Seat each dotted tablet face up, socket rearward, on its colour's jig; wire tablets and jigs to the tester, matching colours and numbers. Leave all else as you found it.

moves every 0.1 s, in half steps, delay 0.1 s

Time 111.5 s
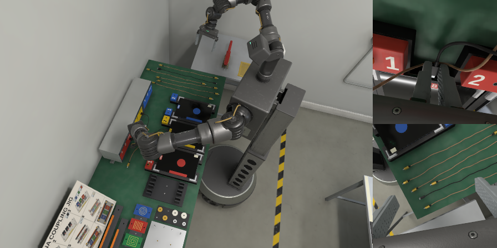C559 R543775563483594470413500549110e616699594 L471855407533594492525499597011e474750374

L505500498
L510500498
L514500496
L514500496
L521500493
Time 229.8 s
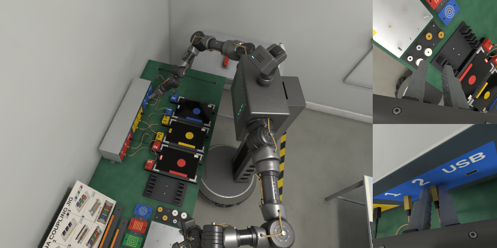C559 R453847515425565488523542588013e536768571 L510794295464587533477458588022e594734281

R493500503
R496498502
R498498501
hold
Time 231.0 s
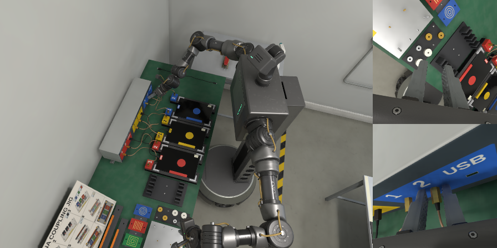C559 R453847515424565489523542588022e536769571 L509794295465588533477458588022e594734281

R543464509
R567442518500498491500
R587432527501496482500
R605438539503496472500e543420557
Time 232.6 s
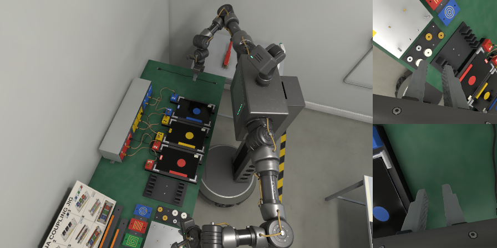C559 R536832548491599488531514594022e577739599 L509794295465588533477458588022e594734281

R625540554501492458500
R619552550503492462500
R605562545502494466500
R579562535501496473500
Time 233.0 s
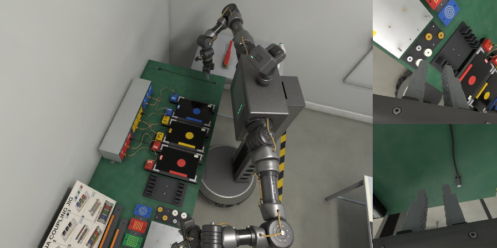C559 R561841559519598490528505596022e584739600 L509794295465588533477458588022e594734281

R547556523501496482500
R522534510e477510497
hold
hold
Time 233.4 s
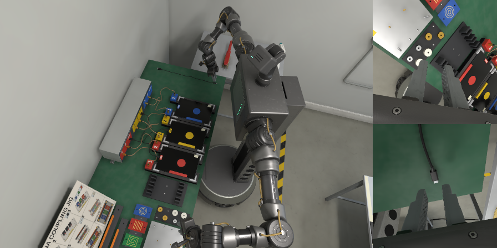C559 R573852564533594491526500597022e580743599 L509794295465588533477458588022e594734281

R502500499
hold
R501512502500502500500
R501532502500504500500
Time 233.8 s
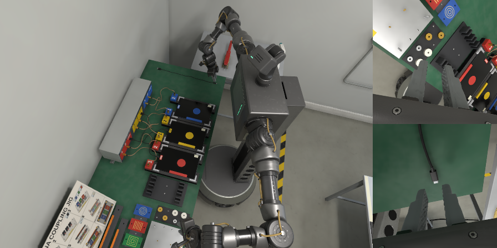C559 R573852564533594491526500597022e580742599 L509794295465588533477458588022e594734281

R503546501
R503548501500502500500
R500536500
hold
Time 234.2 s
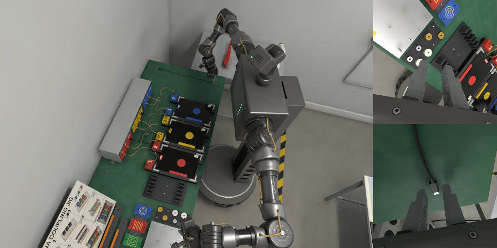C559 R573860565533594490528500596022e576746598 L509794295465588533477458588022e594734281

R500504500500500500500
R500500500500500500478
hold
hold
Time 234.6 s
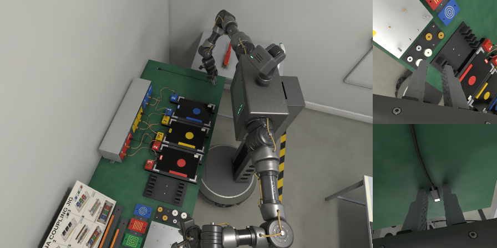C559 R573862565533594490528500596022e575747598 L509794295465588533477458588022e594734281

hold
hold
hold
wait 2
R492476501
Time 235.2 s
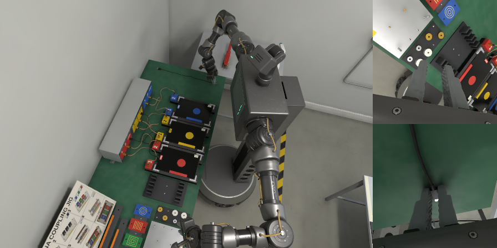C559 R573862565533594490528500596011e575747598 L509794295465588533477458588022e594734281

R482448504
R459422507
R441406511
R427396513
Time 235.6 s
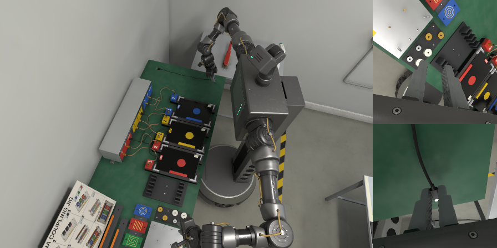C559 R569853565533594490528500596011e578743599 L509794295465588533477458588022e594734281

R426400511
R438418508
R450438505
R460448503e474482496 Le502500499
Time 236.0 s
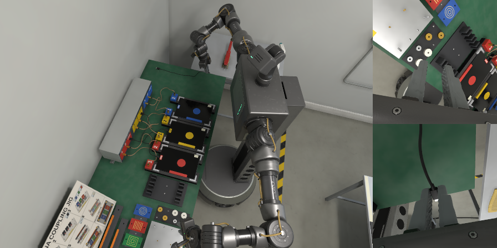C559 R555833567532594490528500596011e578738599 L509794295465588533477458588022e594734281

R459450501e469468494 Le502500499
R452446500e461454491 Le502500499
R447442499e456448489 Le502500499
R443438499e453446484
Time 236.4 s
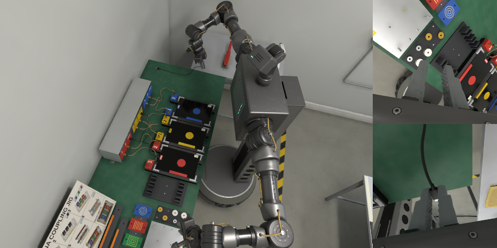C559 R546823567533594490528500596011e572732598 L509794295464588533477458588022e594734281

R430432494e442436478
R414422488500498500500e428428466
R402422476e413424453
R398430467e412434445
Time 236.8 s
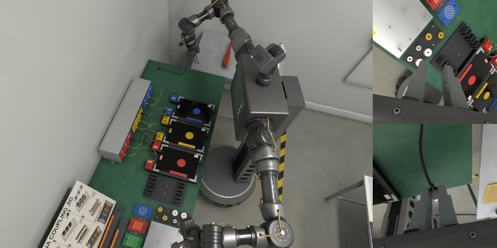C559 R532809566533594490528500596011e560719594 L509794295464588533477458588022e594734281

R394446453e406448437
R393466441e400468428
R401498426500498500500e401488426
R412526416e408506425
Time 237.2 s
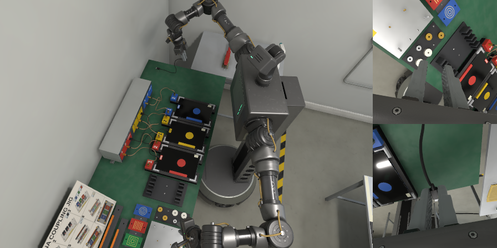C559 R511797557533594491527500596011e542708581 L509794295465588533477458588022e594734281

R430554411
R444572409
R461586412
R474594417499498503500
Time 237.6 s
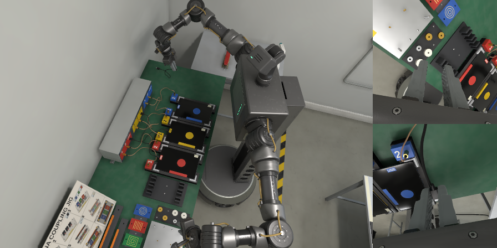C559 R496806539534594491526499596011e524713566 L509794295465588533477458588022e594734281

R485600421
R492606423
R497606425
R503608429
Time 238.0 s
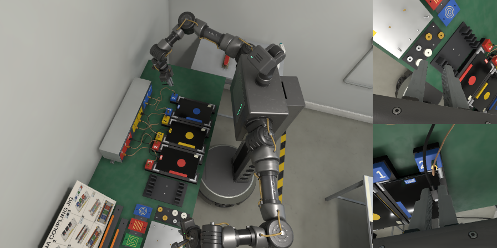C559 R492826523534594491525500597011e513726554 L509794295465588533477458588022e594734281

R505606432
R509604437
R516584451
R523558468
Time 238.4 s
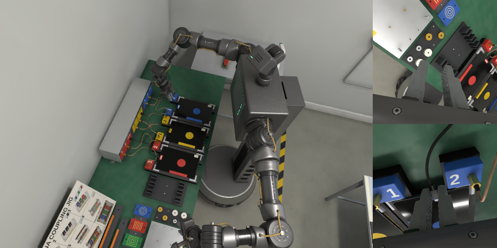C559 R492848508534594491525500597011e508743543 L509794295465588533477458588022e594734281

R519528485
R511510495
hold
hold
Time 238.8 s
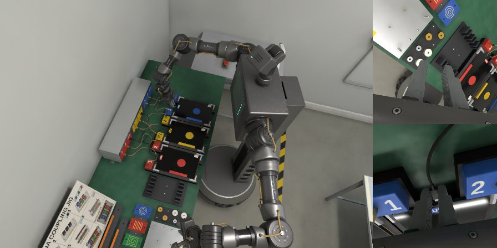C559 R496855504533594491526500597011e508749541 L509794295465588533477458588022e594734281

hold
hold
R505498498
R512498497
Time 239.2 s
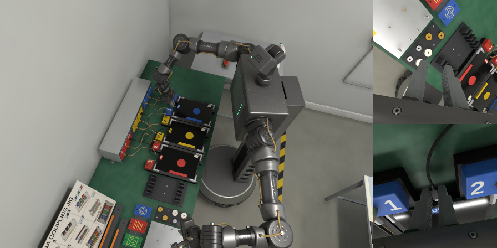C559 R496855504533594491526500597011e508749541 L509794295465588533477458588022e594734281

R514498496
R512498497
R518498496
R525498493
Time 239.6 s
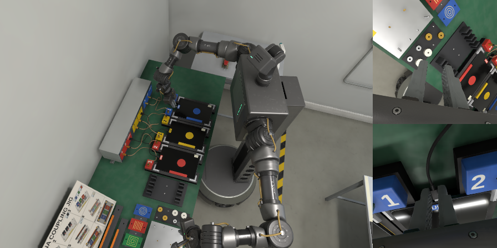C559 R498855503532594491526500597011e508749542 L509794295465588533477458588022e594734281

R534498492
R535500491
R532500492
R527500492
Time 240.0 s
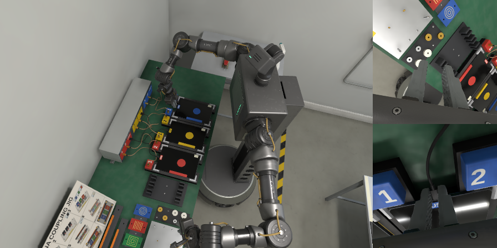C559 R499855503530595492526500597011e509748544 L508794296465588533477458588022e594734281

R515500495
R504500498
R500500500
hold
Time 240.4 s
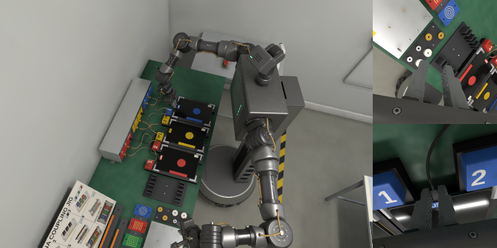C559 R499855503532594491526500597011e509749543 L509794295465588533477458588022e594734281

hold
hold
R503498501499500498510
R503498501500500500500
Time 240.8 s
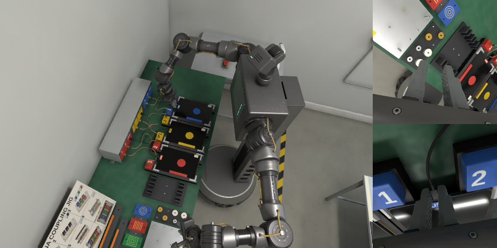C559 R499855503533594491526500597011e509749543 L509794295465588533477458588022e594734281

hold
hold
R495488502
R486464504
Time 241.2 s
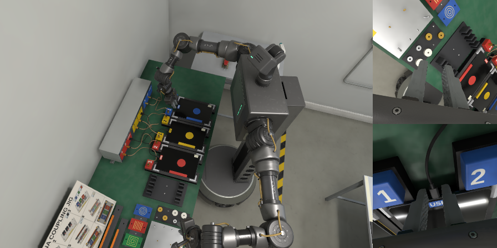C559 R500855503533594491526500597021e509749543 L509794295465588533477458588022e594734281

R480434513501502502500
R476408530503504503500
R475400553508508508504e512420543
R472408574511510510500e519420548
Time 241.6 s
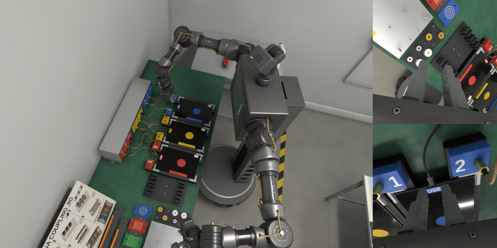C559 R495840507531595492528499596021e509741547 L509794295465588533477458588022e594734281

R467426593512514512500
R463440608514516516500
R462456616514518518500
R462468622514518518500
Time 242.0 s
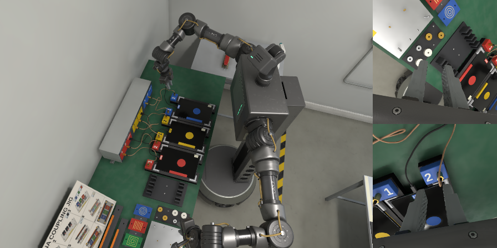C559 R488826526520598498538494592025e515727557 L509794295465588533477458588022e594734281

R462482622513518518500
R463492624513518518500e537490543
R461502625513518518500e531496534
R459508625512518521500e535516539
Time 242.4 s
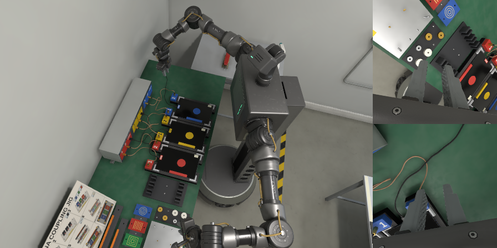C559 R480822551508600504550492586025e523723568 L509794295465588533477458588022e594734281

R462520622512518521500e531530534
R465532623512518521500
R466544616510518522500
R467558609509518520500
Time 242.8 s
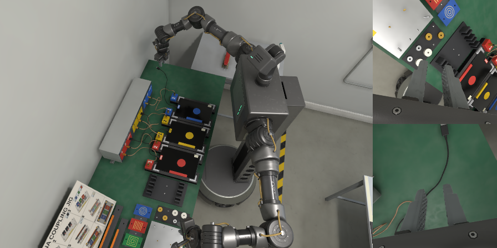C559 R473827576495599512562494578025e529728574 L509794295465588533477458588022e594735281

R471574596508516518500
R474590579507512516500
R481592556504508514500
R489582534502504510500
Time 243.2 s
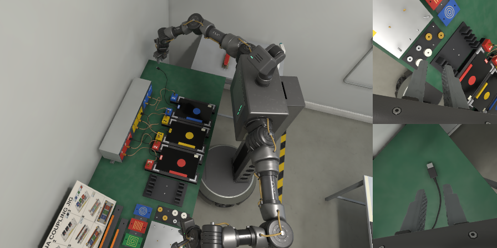C559 R467842595485597517570498571025e529739574 L509794295465588533477458588022e594735281

R494556516
R497528503
R497506499501502502500
hold
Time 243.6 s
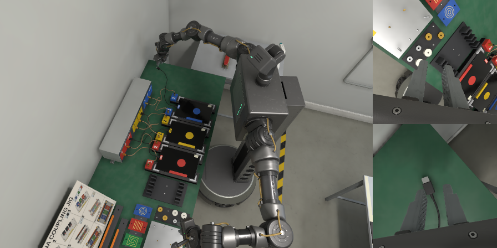C559 R466852599482597518571500570025e528749571 L509794295465588533477458588022e594735281

R501502497500500500500
R499504498500496500500
R494518492500486500500
R488536488500474500500
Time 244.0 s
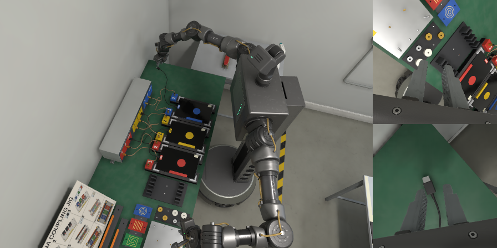C559 R465852598482597518570500571025e528750571 L509794295465588533477458588022e594735281

R491548489500476500500
R494548492500484500500
R498530496
R500512500
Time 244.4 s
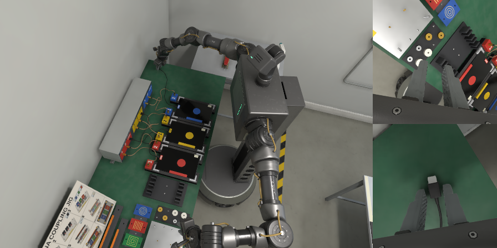C559 R464861596480597515559500580025e526756567 L509794295465588533477458588022e594735281

hold
R500500500500500500475
hold
hold
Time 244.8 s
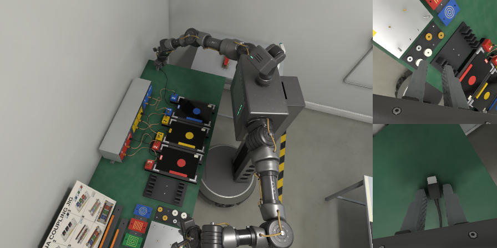C559 R464862596479597515559500581020e526758566 L509794295465588533477458588022e594735281

hold
hold
hold
R500476491
R503452477500496500500
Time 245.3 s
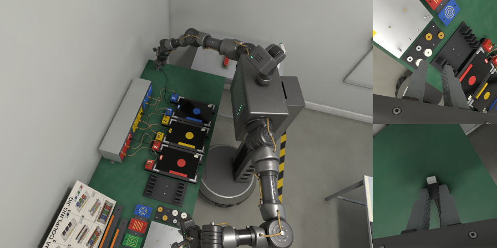C559 R464862596480597515559500581015e526758566 L509794295465588533477458588022e594735281

R505440438500490500500
R509446402500484500500
R509456378500482500500
R509466373499480498500
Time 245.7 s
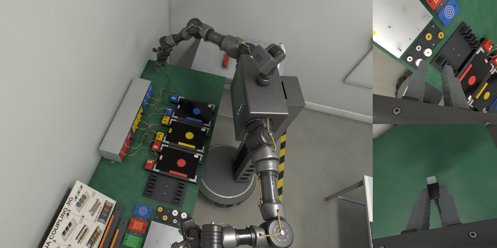C559 R465851582478596514553500585015e529746573 L509794295465588533477458588022e594735281

R508476370499480498500
R507482368497480499500
R507486368497480499500
R503490369500480500500
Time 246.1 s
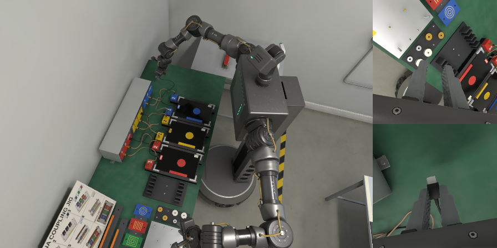C559 R467846555476597510540500591015e527741572 L509794295465588533477458588022e594735281

R497498370500480500500
R488508379500480500500
R474514417500486500500e460510444
R464518459500492500500e467510451
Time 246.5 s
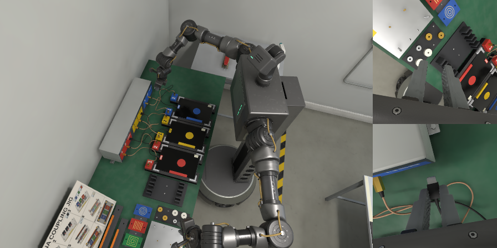C559 R466846530475597507527500596015e519742562 L509794295465588533477458588022e594735281

R474512490
R490506498
hold
hold
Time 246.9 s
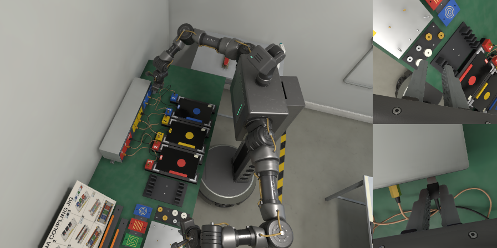C559 R461848527475597507526500597015e515743556 L509794295465588533477458588022e594734281

hold
R495500502
R491500504
R487500506
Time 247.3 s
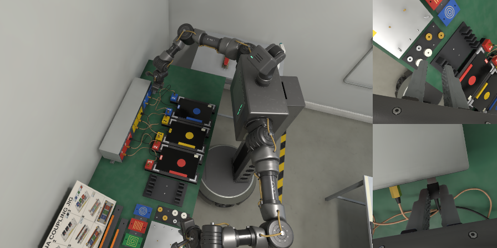C559 R461848527475597507526500597015e515744556 L509794295465588533477458588022e594734281

R486500504
R478498505501500502500
R471498509
R466498508
